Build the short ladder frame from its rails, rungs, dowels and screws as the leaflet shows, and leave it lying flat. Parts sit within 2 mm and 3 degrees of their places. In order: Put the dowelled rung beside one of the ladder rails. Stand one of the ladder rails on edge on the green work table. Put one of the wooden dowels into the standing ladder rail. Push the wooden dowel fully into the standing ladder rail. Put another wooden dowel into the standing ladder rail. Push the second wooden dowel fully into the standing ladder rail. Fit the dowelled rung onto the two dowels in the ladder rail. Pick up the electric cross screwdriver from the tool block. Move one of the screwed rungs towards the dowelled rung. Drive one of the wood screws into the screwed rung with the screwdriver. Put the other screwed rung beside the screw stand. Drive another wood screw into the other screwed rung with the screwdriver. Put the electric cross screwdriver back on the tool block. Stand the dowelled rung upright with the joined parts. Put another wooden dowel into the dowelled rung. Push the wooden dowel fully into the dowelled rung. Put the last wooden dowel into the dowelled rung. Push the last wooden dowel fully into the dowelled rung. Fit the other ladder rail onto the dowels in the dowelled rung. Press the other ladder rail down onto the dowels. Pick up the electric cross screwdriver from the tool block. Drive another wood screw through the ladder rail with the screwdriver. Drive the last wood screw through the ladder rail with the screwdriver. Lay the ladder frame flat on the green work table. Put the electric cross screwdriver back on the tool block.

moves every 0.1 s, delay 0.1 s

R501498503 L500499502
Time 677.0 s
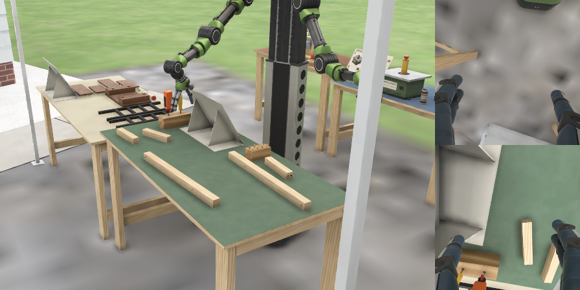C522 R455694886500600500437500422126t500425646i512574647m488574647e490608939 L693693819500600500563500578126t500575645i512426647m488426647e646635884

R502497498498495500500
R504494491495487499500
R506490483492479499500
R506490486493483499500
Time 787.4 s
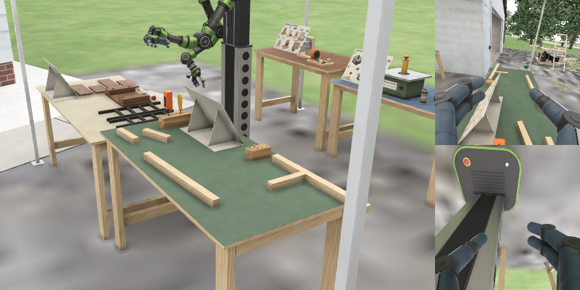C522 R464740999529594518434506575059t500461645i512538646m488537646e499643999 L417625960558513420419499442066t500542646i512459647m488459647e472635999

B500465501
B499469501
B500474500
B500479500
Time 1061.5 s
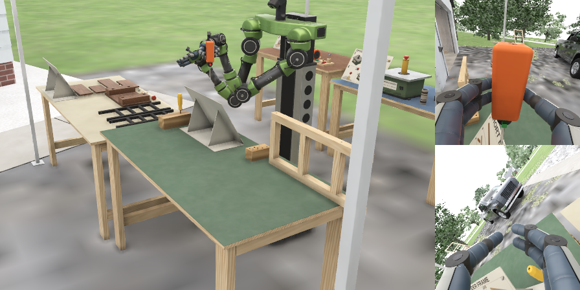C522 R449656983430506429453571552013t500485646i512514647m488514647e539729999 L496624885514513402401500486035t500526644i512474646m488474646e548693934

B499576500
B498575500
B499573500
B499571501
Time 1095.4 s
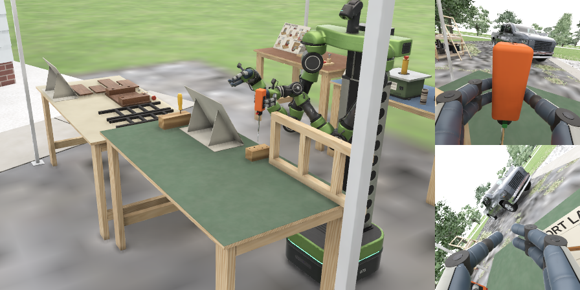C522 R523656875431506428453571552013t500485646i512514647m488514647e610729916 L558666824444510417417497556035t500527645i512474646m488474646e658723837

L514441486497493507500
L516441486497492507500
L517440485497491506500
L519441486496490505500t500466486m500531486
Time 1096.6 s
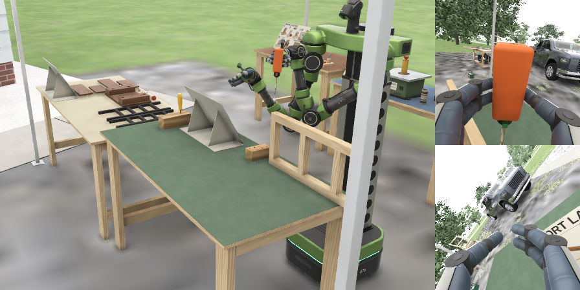C522 R522656875431506428453571552013t500485646i512514647m488514647e611729916 L574620814486508401401498514035t500527645i512475646m488475645e628696853

hold
hold
hold
hold
L502505501
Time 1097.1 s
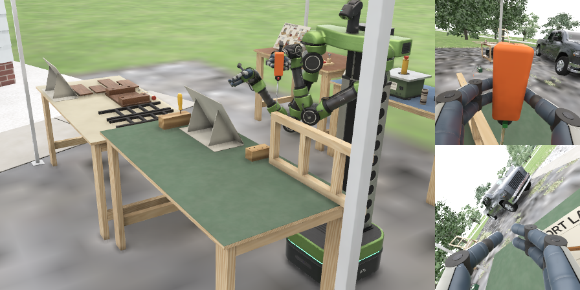C522 R523656875431506428453571552013t500485646i512514647m488514647e610729916 L575623813490512401401500510035t500527645i512475646m488475645e628696853

L503510501
L503509501
hold
L502500500
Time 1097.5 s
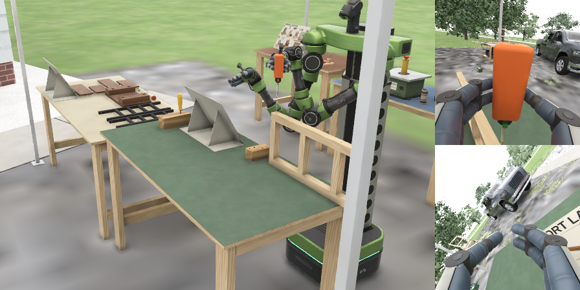C522 R523656875431507428453571552013t500485646i512514647m488514647e610729916 L575626814490512401401500511035t500527645i512475646m488475645e629698853

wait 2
L502501499
L502502498
L502504498
L502504499
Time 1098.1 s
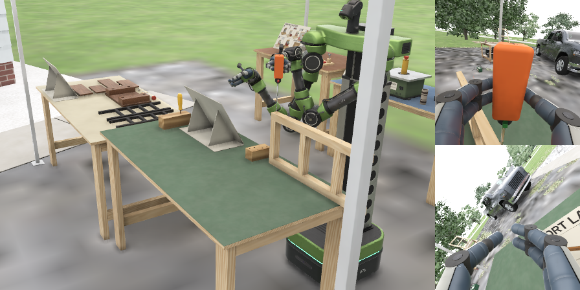C522 R523656875431506428453571552013t500485646i512514647m488514647e610729916 L575626814490512401401500510035t500527645i512475646m488475645e630699852

L502505500
L502505500
L502505500
L502504500
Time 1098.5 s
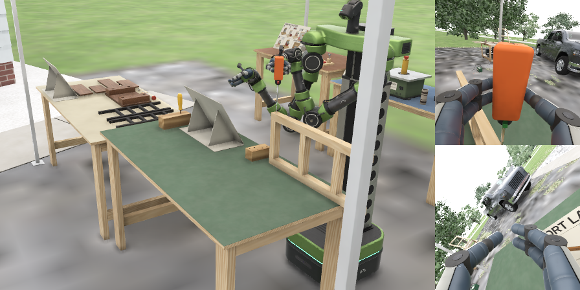C522 R523656875431506428453571552013t500485646i512514647m488514647e610729916 L575628814490512401401500511035t500527645i512475646m488475645e631700852

hold
hold
hold
L502504500
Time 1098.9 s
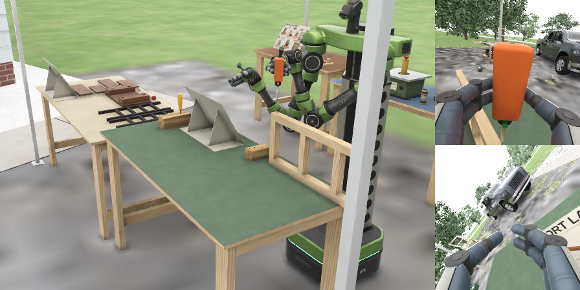C522 R523656875431506428453571552013t500485646i512514647m488514647e610729916 L575629814490512401401500511035t500527645i512475646m488475645e631701851

L502508500
L502512499499500500500
L502512499
L502512500
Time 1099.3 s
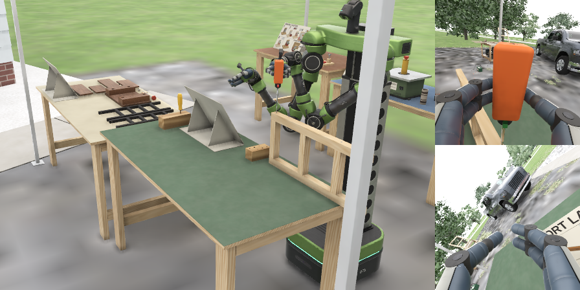C522 R523656875431507428453571552013t500485646i512514647m488514647e610729916 L575633813490512401401500511035t500527645i512475646m488475645e634703850

L502512500
L502509500
L502507500
L502505500
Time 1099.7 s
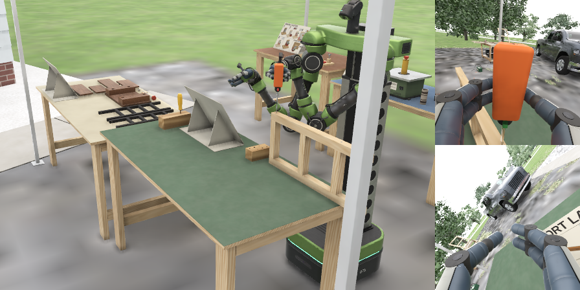C522 R523656875431506428453571552013t500485646i512514647m488514647e610729916 L575637814490511401401500511035t500527645i512475646m488475645e636706849

L502506500
L501508499
L500510499
L499512499t500463481i500528489m500527490
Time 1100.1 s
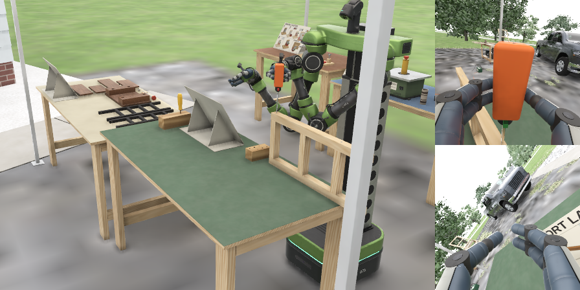C522 R523656875431506428453571552013t500485646i512514647m488514647e611729916 L576637814490510401401499510035t500528645i512475646m488475645e637706849

L499513499
L499514498
hold
L498514498
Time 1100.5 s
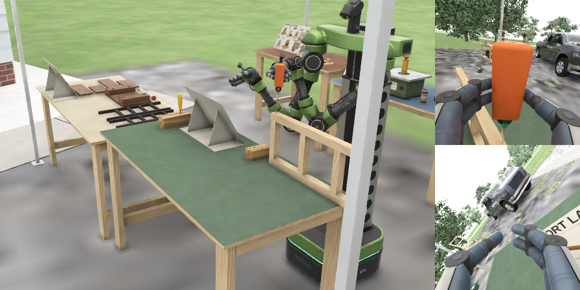C522 R523656875431506428453571552013t500485646i512514647m488514647e611729916 L576637814490510401401498510035t500526644i512474646m488474646e637707849

hold
L498515498
hold
L499512497
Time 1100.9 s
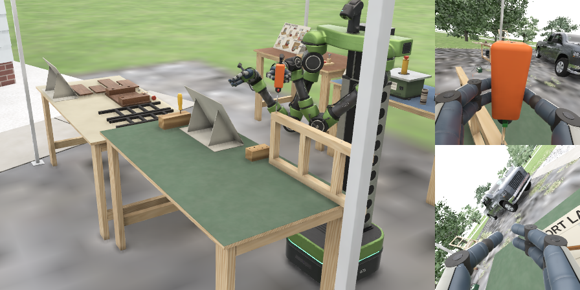C522 R523656875431506428453571552013t500485646i512514647m488514647e610729916 L576638814490510401401498510035t500526644i512474646m488474646e638708849

L499512498
hold
L498512498
L498512498
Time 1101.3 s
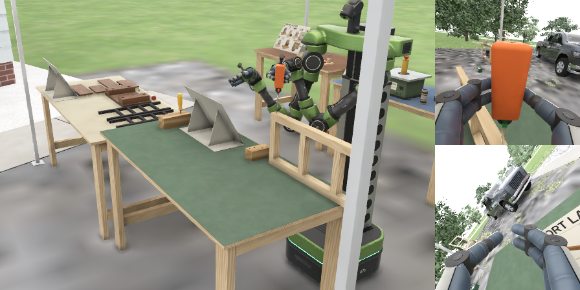C522 R523656875431506428453571552013t500485646i512514647m488514647e610729916 L576638814490510401401498510035t500526644i512474646m488474646e638708848

L498512498
L499512498
L499512498
L499512498
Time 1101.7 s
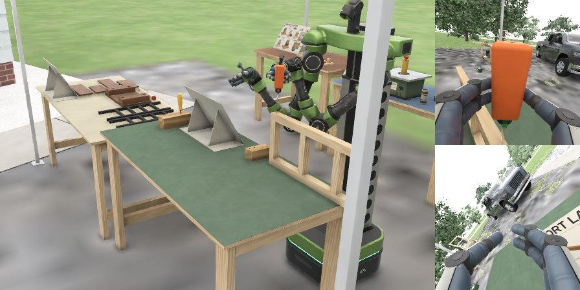C522 R523656875431506428453571552013t500485646i512514647m488514647e610729916 L576639814490510401401499510035t500526644i512474646m488474646e638708848

hold
L498512498
L498512498
L499512498
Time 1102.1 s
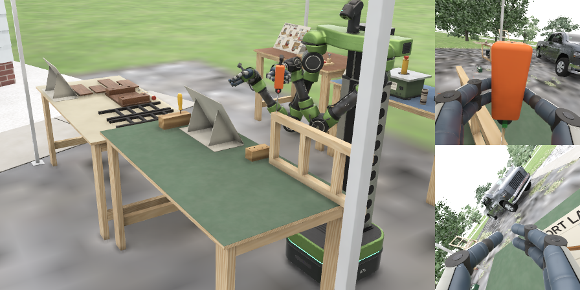C522 R523656875431506428453571552013t500485646i512514647m488514647e610729916 L576639814490510401400499510035t500526644i512474646m488474646e638708848

L499512498
L499512498
hold
L498512498
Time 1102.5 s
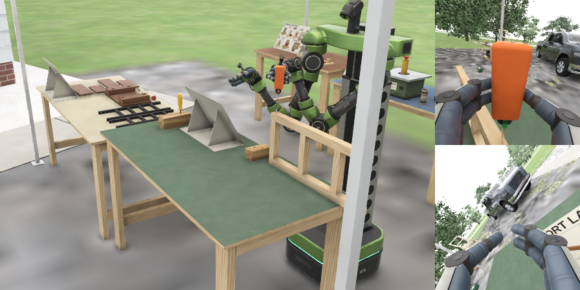C522 R523656875431506428453571552013t500485646i512514647m488514647e610729916 L576639814490510401400498510035t500526644i512474646m488474646e638708848

hold
hold
L499511499
hold
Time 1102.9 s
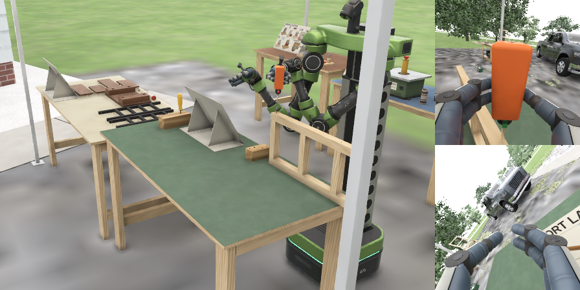C522 R523656875431506428453571552013t500485646i512514647m488514647e610729916 L576640814490510401400499510035t500526644i512474646m488474646e638708848

hold
hold
L499510498
hold
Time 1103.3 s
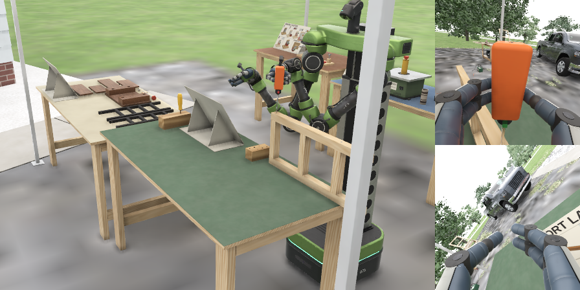C522 R523656875431506428453571552013t500485646i512514647m488514647e610729916 L576640814490510401400499509035t500526644i512474646m488474646e639708848

hold
hold
L499509499
hold
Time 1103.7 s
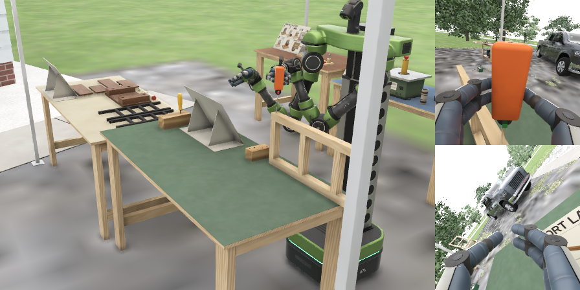C522 R523656875431506428453571552013t500485646i512514647m488514647e610729916 L576640814491510401400499509035t500526644i512474646m488474646e639709848

L499509500
L499510500
hold
L499510499501502499500
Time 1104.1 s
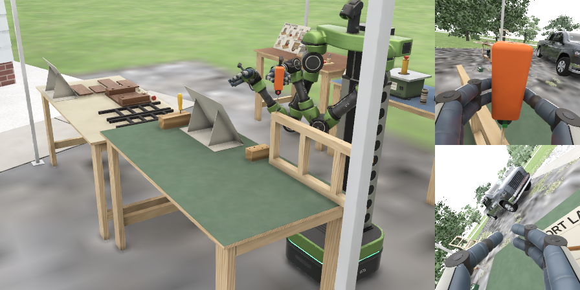C522 R523656875431506428453571552013t500485646i512514647m488514647e610729916 L576641814491510401400499509035t500526644i512474646m488474646e639709848

hold
hold
hold
hold
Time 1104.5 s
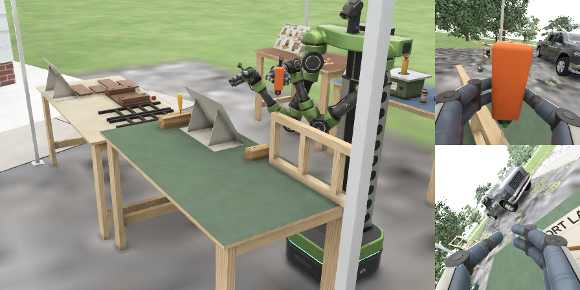C522 R523656875431506428453571552013t500485646i512514647m488514647e610729916 L576641814490510401400499510035t500526644i512474646m488474646e639709848

L500509499
L500509499
L500509499
L499509499
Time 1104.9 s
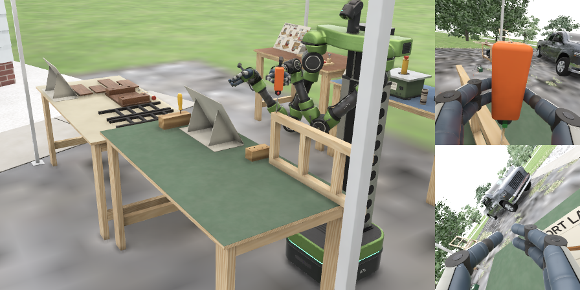C522 R523656875431506428453571552013t500485646i512514647m488514647e610729916 L576641814490510401400499510035t500526644i512474646m488474646e639709848

L499509499
hold
hold
L500509499
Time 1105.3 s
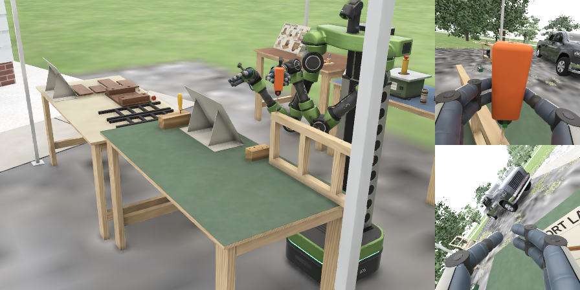C522 R523656875431506428453571552013t500485646i512514647m488514647e610729916 L576642814491510401400499509035t500526644i512474646m488474646e639709848

hold
L500509499
L499509499
hold
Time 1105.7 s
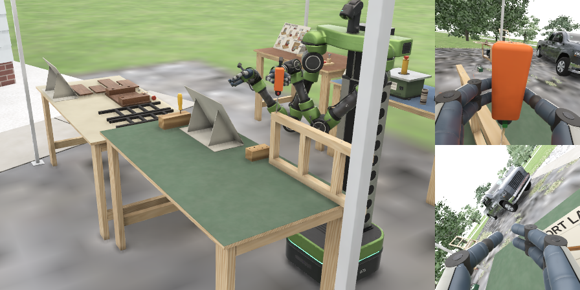C522 R523656875431506428453571552013t500485646i512514647m488514647e610729916 L576642814490510401400499509035t500526644i512474646m488474646e640709848

L499509499
hold
hold
L499509498
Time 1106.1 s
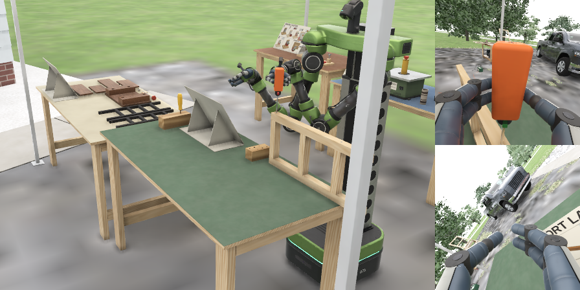C522 R523656875431506428453571552013t500485646i512514647m488514647e610729916 L576642814491510401400499509035t500526644i512474646m488474646e640709848

hold
L500510499
hold
hold
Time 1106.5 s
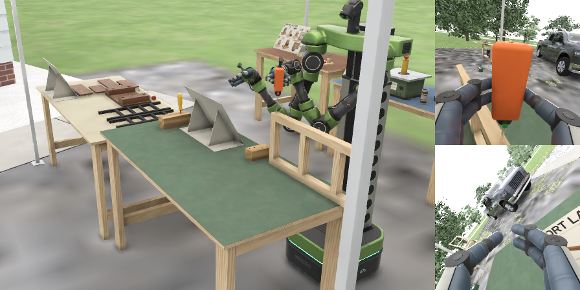C522 R523656875431506428453571552013t500485646i512514647m488514647e610729916 L576642814491510401400499509035t500526644i512474646m488474646e640710847

hold
L499510498
hold
hold
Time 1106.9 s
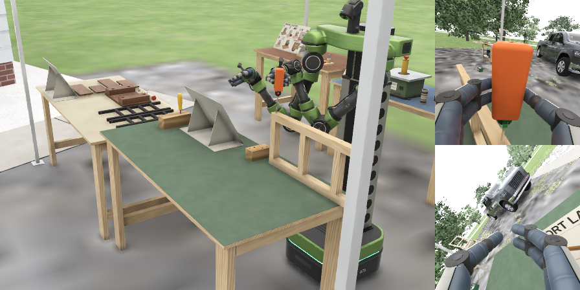C522 R523656875431506428453571552013t500485646i512514647m488514647e610729916 L576642814491510401400499509035t500526644i512474646m488474646e640710847

L499509499
hold
hold
hold
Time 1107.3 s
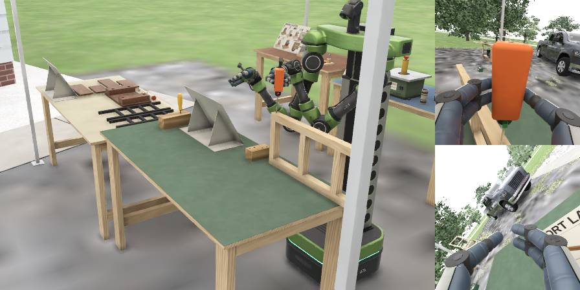C522 R523656875431506428453571552013t500485646i512514647m488514647e610729916 L576643814491510401400499509035t500526644i512474646m488474646e640710847

L499509499
hold
L499510499
hold
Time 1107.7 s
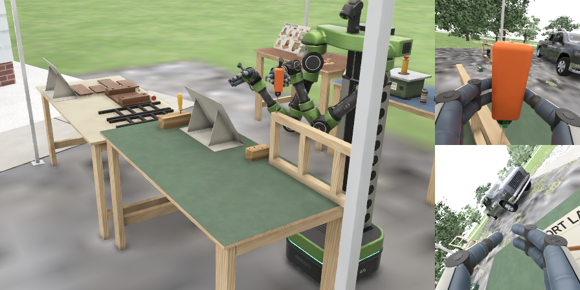C522 R523656875431506428453571552013t500485646i512514647m488514647e610729916 L576643814491510401400499509035t500526644i512474646m488474646e640710847

hold
hold
L499510499
hold
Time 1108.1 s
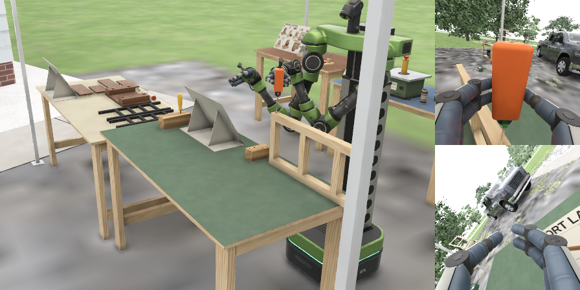C522 R523656875431506428453571552013t500485646i512514647m488514647e610729916 L576643814491510401400499509035t500527644i512474645m488475645e640710847

hold
hold
hold
hold
hold
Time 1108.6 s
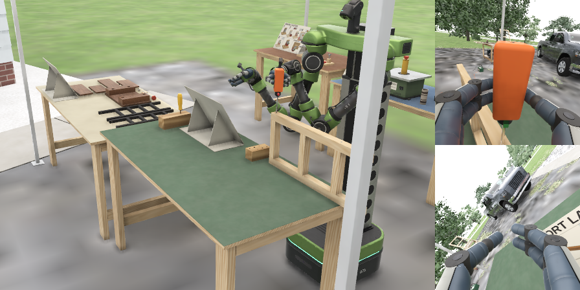C522 R523656875431506428453571552013t500485646i512514647m488514647e610729916 L576643814491510401400499509035t500527644i512475645m488475645e640710847

hold
hold
hold
hold
hold
L499510498
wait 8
L498506499
L498501499
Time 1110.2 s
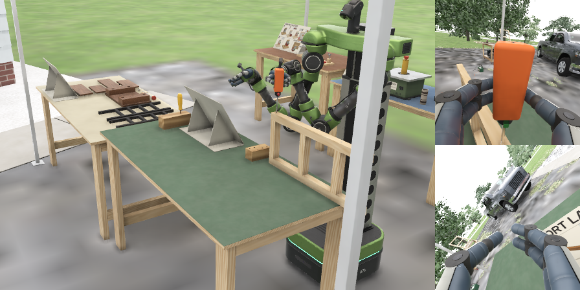C522 R523656875431506428453571552013t500485646i512514647m488514647e610729916 L576643814491510401400499509035t500527644i512475645m488475645e640710847

L499497499
L500492499
L501483499
L502474500t500465483i500530489m500529489
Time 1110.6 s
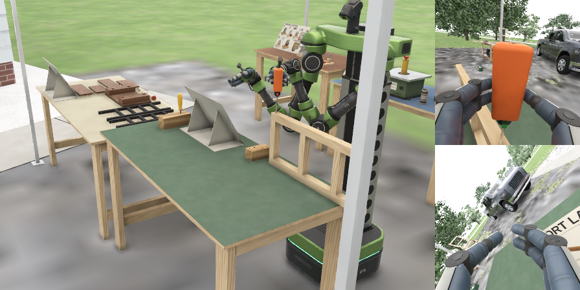C522 R522656874431507428453571552013t500485646i512514647m488514647e610729916 L575641814490511401401500510035t500526644i512474646m488474646e638708848

L503468500
L503469500
L502478500
hold
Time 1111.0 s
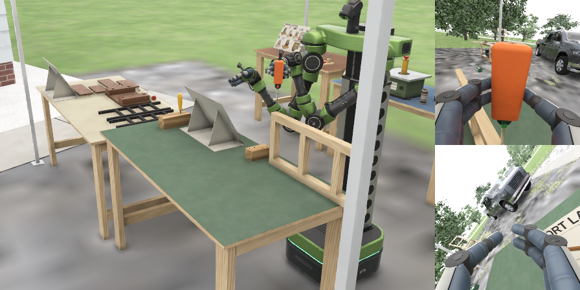C522 R523656875431506428453571552013t500485646i512514647m488514647e610729916 L575631814489512401401500511035t500526644i512474646m488474646e633702851

hold
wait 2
L502499500
R503497494499500500500t500492500i500508500m500508500
R505492483497499501500t500483500i500516500m500516500
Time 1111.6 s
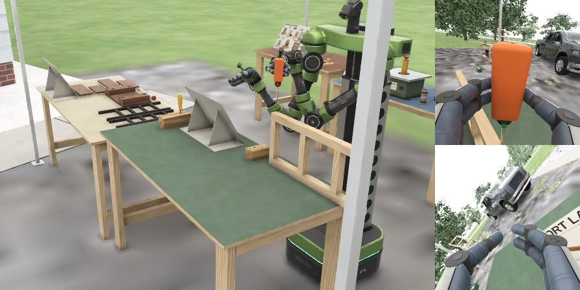C522 R523656874431506428453571552016t500483646i512516647m488516647e610729916 L575630814489511401401500511035t500526644i512474646m488474646e632701851

R508486467496498501500t500478500i500522500m500522500 L505498493500499500500
R511482453494498502500m500517500 L509496482500498500500
R513479443494498502500 L515494467500496501500
R515480438495500503500 L519493454501495501500
